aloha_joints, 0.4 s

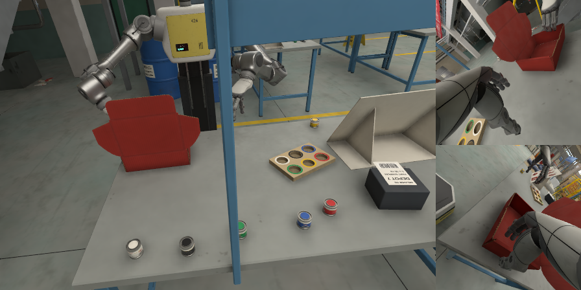R joints 38 49 -27 94 82 -80 -55, 657 -295 891, 13 -10 -99, 6 99 -9, 51, tips 13 18 134, 25 84 135, 6 85 135, -11 85 131. L joints 30 37 -26 116 44 -74 12, 644 170 935, 11 -8 -99, -78 61 -13, 91, tips 10 3 134, 25 -104 135, 6 -105 135, -11 -105 131. Torso joints 741. Base. Camera 1621 50 1409, -84 3 -54, 8 99 -8
[0.524, 0.645, -0.452, 2.030, 0.764, -1.291, 0.207, 0.87, 0.010, 0.003, 0.134, 0.025, -0.104, 0.135, 0.006, -0.105, 0.135, -0.011, -0.105, 0.131, 0.671, 0.854, -0.479, 1.642, 1.440, -1.399, -0.957, 0.49, 0.013, 0.018, 0.134, 0.025, 0.084, 0.135, 0.006, 0.085, 0.135, -0.011, 0.085, 0.131, 0.741, 0.000, 0.000, 0.000]

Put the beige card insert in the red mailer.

[0.524, 0.644, -0.453, 2.029, 0.763, -1.291, 0.207, 0.87, 0.010, 0.003, 0.134, 0.025, -0.104, 0.135, 0.006, -0.105, 0.135, -0.011, -0.105, 0.131, 0.665, 0.907, -0.392, 1.636, 1.569, -1.442, -0.842, 0.81, 0.010, 0.000, 0.134, 0.025, 0.103, 0.135, 0.006, 0.104, 0.135, -0.011, 0.103, 0.131, 0.741, 0.000, 0.000, 0.000]
